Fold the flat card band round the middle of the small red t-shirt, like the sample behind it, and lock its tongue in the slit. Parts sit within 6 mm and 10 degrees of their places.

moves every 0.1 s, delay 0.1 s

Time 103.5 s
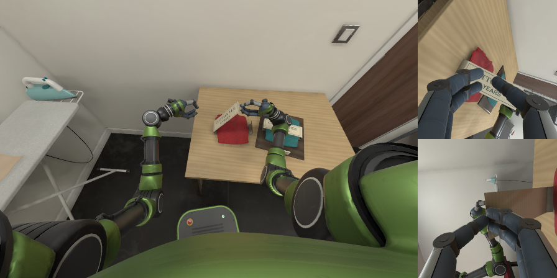C558 R545639384402502522503600500000t500493645i512507646m488506647e569646291 L482645384564560548548420536012t500515645i512486647m488486647e442651268

hold
hold
R498499499 L498499499
hold
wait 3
R478490499500500503500 L502499499
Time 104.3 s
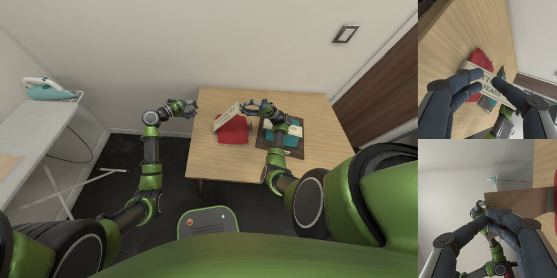C558 R545639384402502522503600500000t500493645i512507646m488506647e568646291 L482645384564560548548420536012t500515645i512486647m488486647e442651268

R458482499500500506500 L506498499500501500500
R442478499500500508500 L511497500
R440480499500500508500 L514496500
R450487499500500507500 L518496501500501499500
R464495499 L522496501
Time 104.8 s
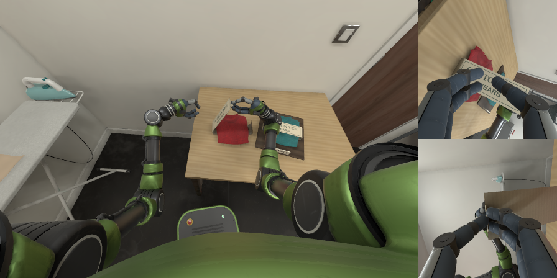C558 R530633384403496522496600500000t500493645i512507646m488506647e562649288 L484644384564560548548420536012t500515645i512486647m488486647e443651269

R480501499 L525495501501501499500
R492506499500500500500 L526494501501501499500
R504510498500500498500 L526494501
R512513498500500497500 L525494502501502500500
R514512498500500497500 L525495502
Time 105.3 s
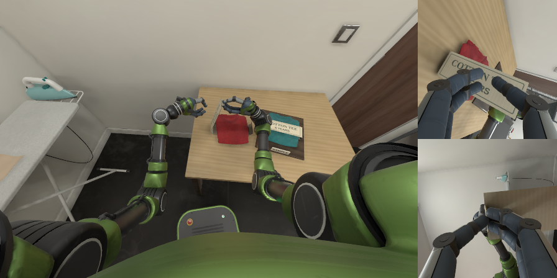C558 R522634384403493522493600500000t500493645i512507646m488506647e560649287 L495642385566559547547419534012t500515645i512486647m488486647e446650271

R510508499 L524495501
R501500499 L522495501500501499500
R492492499500500501500 L520495500
R488488499500500502500 L516496500501501499500
R488487499 L513496500
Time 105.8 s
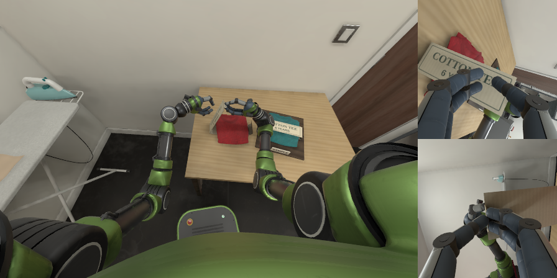C558 R525636384403495522495600500000t500493645i512507646m488506647e560649287 L504641386567558546548419533012t500515645i512486647m488486647e448649272

R492491499501500502500
hold
hold
R499498498500500500500
hold
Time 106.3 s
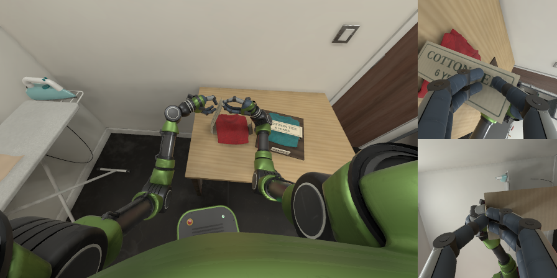C558 R522633384403492522492600501000t500493645i512507646m488506647e559650287 L507640386567558546548418532012t500515645i512486647m488486647e449649273

hold
hold
hold
Rt500507497i500494497m500494497 L502499499
Rt500501500i500499500m500499500 L505499499
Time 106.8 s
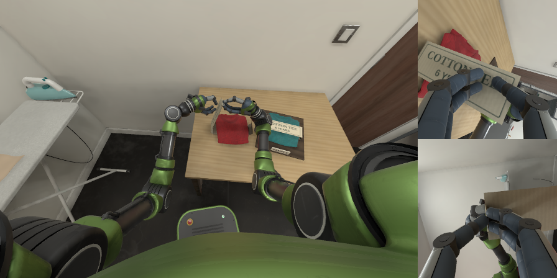C558 R522633384403492522492600500000t500493645i512507646m488506647e559650287 L507640386567558546548418532012t500515645i512486647m488486647e449649273

Rt500498500i500502500m500501500 L506499499
Rt500500499i500501500 L505499499
Rt500499499i500501499m500501499 L505500499
R501500499t500501500 L504500499
R510500497t500491500i500508500m500510499 L504500498
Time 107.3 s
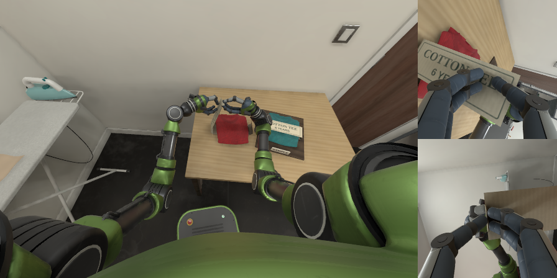C558 R522633384403492522492600500000t500491645i512509646m488508647e559650287 L509640386567558546548418532012t500515645i512486647m488486647e450648273

R521500495t500493500i500505500m500507500 L504500498
R533494495499501498500t500487500i500511501m500511500 L504500498
R542488497497502495500t500495500i500504500m500504500 L503500499
R544488499494503492500t500492500i500508500m500508500 L504500499
R542493501492504490500t500496500i500505500m500505500 L505500499499501500500
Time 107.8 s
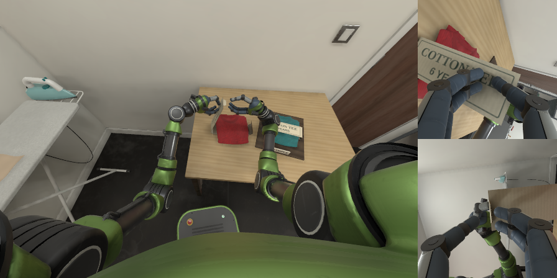C558 R534631383403497524496600498022t500479645i512519646m488519646e563649286 L511640386567558546548418532012t500515645i512486647m488486647e450648273

R537500502491505488500t500493500i500507500m500507500 L506500499
R533505503490506487500t500496500 L507500499499500501500
R529509503490507486500t500494500i500506500m500506500 L508501498
R526512503490508486500 L509501498
R524514503490508486500t500494500i500506500m500506500 L510501498500500501500
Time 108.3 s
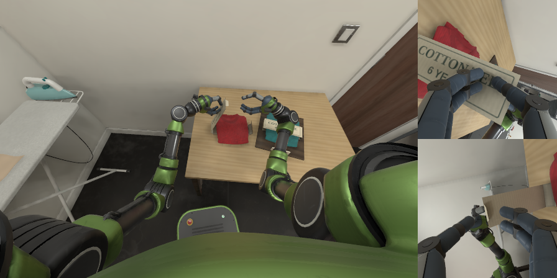C558 R548634385406518530513598484040t500471645i512528646m488528646e568649286 L514641386567559546549419533012t500515645i512486647m488486647e452648274

R523516503490509487500 L510502499499500502500
R522518503490510487500t500495500i500506500m500506500 L511502499
R521519503490510487500t500496500 L511503499499500502500
R519519504490511487500t500495500i500506500m500506500 L512503498
R518520504490511487500t500496500m500504500 L512503499499500501500
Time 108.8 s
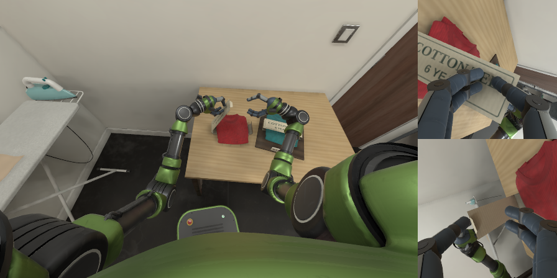C558 R557642387416539538527591468053t500464645i512535646m488535646e569649284 L519642386565561545551421534012t500515645i512486647m488486647e453648275

R517521504491512487500t500494500i500506500m500505500 L512503499499500501500
R517522504491512487500t500496500i500504500 L512503499499500502500
R516523503491512487500t500494500i500505500m500506500 L512505498499500502500
R515523504492512487500t500496500m500504500 L512505498499500502500
R514524504492512487500t500494500i500506500m500506500 L513506498
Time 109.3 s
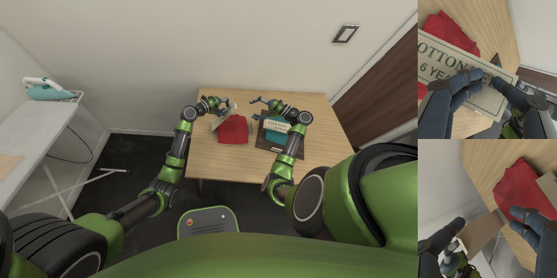C558 R564651389431558544535580451068t500457645i512542646m488542646e568651281 L524644386564563544552422535012t500515645i512486647m488486647e455647276

R513525504493513487500t500497500i500504500m500504500 L513505498499500502500
R511526504493513487500t500495500i500506500m500506500 L513506499
R509527503494513487500i500504500m500504500 L513506499499500502500
R507527504494513487500t500494500i500506500m500506500 L513507499499500502500
R506528504494513487500t500497500i500503500m500503500 L513508498499500502500
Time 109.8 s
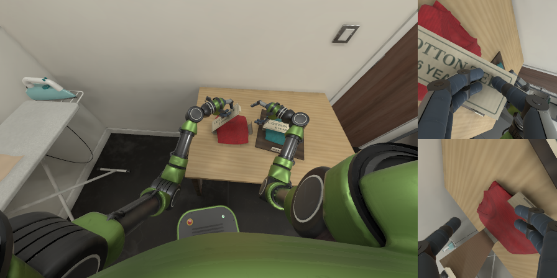C558 R570663391451573548539568438081t500450645i512549646m488549647e566652277 L530647386562565543554424536012t500515645i512486647m488486647e458646277

R504529504495512488500t500494500i500506500m500506500 L512508498498500502500
R502530504496512488500t500497500i500503500m500503500 L512509498
R498531503497510489500t500493500i500507500m500507500 L512509499499500502500
R494529503498508491500 L513510499499500502500
R491522501498505494500 L515513499498500502500
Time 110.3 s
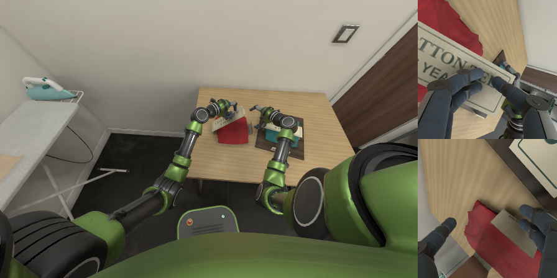C558 R571674393469581550538558428094t500444645i512555647m488555647e562653274 L534651386561568542556426538012t500515645i512486647m488486647e460645277

R490513500 L517516499498500503500
R491504500 L518519499498500503500
R492500499 L518520498498500503500
R493497499 L517522498498500503500
R494495499 L516522498498500503500
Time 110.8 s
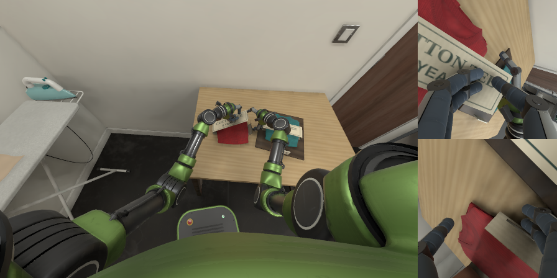C558 R568679393474583549538556426099t500441645i512558647m488558647e560654272 L541658386558571539559430540012t500515645i512486647m488486647e463644279

R495495499 L514522499498500504500
R496495499 L512521499498500503500
L510520499498500503500
R497497499 L508518499498500502500
R497498499 L507516499499500502500
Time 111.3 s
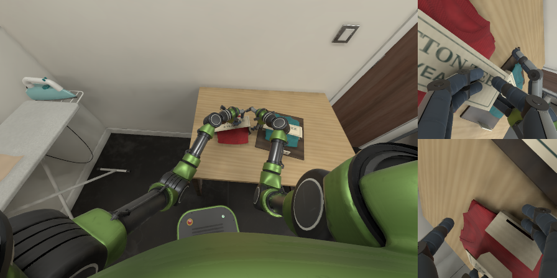C558 R566677393474583549538556426099t500441645i512558647m488558647e560654272 L547668386555575537562434542012t500515645i512486647m488486647e466642280

L506515499499500502500
L504513498
L503512498
L502509499
L501507499
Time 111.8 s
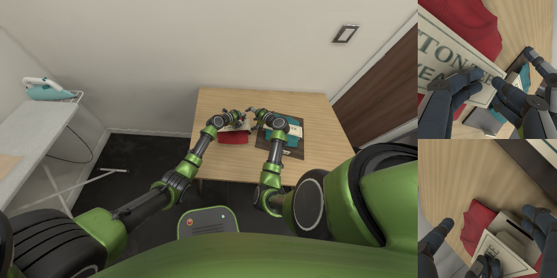C558 R566677393474583549538556426099t500441645i512558647m488558647e559654272 L549674386553577536563436543012t500515645i512486647m488486647e468641281

hold
hold
Lm500499500
hold
hold
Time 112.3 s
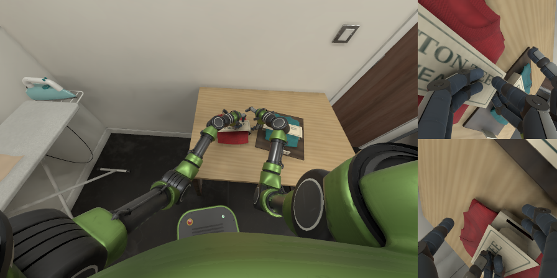C558 R566677393474583549538556426100t500441645i512558647m488558647e560654272 L549675386553577536563436543011t500515645i512486647m488487646e468641281

Rm500499500
L499500499
R499498499 L500501499m500499500
R498498499 Lm500498500
L500501499
R498498499 L500501499m500498501
